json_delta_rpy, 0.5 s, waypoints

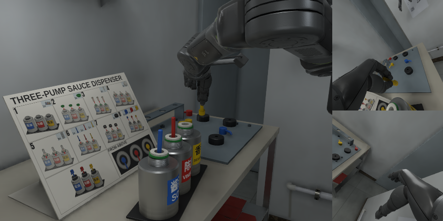R 629 -316 370, 0 0 -100, 83 56 0, 96, tips 15 -12 123, 21 106 124, 4 106 125, -13 107 122, -28 104 102. L 282 379 212, 31 -17 -94, -82 44 -35, 1, tips 16 -39 125, 24 -53 125, 7 -56 126, -10 -42 58, -22 -41 52. Base. Camera -483 796 421, 89 -36 -27, -37 -93 0

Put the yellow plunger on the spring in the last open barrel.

{"right": {"position": {"x": -0.8, "y": -0.1, "z": 0.5}, "rotation": {"roll": -0.1, "pitch": -0.1, "yaw": 0.0}, "thumb": {"thumb_x": 0.0, "thumb_y": 0.1, "thumb_z": 0.0}}, "left": {"position": {"x": -34.9, "y": 65.6, "z": -0.5}, "rotation": {"roll": -2.1, "pitch": -3.2, "yaw": 8.6}, "grip": 0.00, "thumb": {"thumb_x": -1.1, "thumb_y": -7.0, "thumb_z": -2.3}, "index": {"index_x": -0.3, "index_y": 1.3, "index_z": -0.5}, "middle": {"middle_x": -0.4, "middle_y": 6.2, "middle_z": -2.8}, "ring": {"ring_x": 0.0, "ring_y": -0.1, "ring_z": 0.4}, "little": {"little_x": 0.4, "little_y": 0.2, "little_z": 0.4}}}
